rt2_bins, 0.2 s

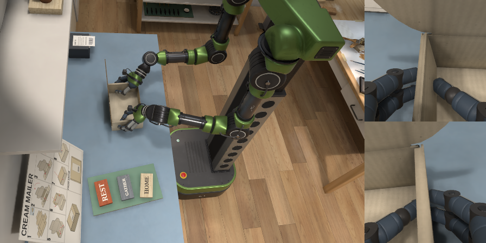R 575 -128 28, 75 2 -66, 4 -100 1, 4, tips 0 -11 143, 12 10 145, -12 10 145. L 561 94 43, 74 10 -66, 6 -99 -9, 13, tips 0 17 144, 12 -14 145, -12 -13 145. Base. Camera 587 846 1313, -21 -50 -84, -98 14 17

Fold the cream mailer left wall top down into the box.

0 128 128 128 128 128 128 254 128 128 128 128 128 128 128 128 128 128 128 128 123 123 126 255 128 122 125 128 133 125 128 132 126 128 128 128
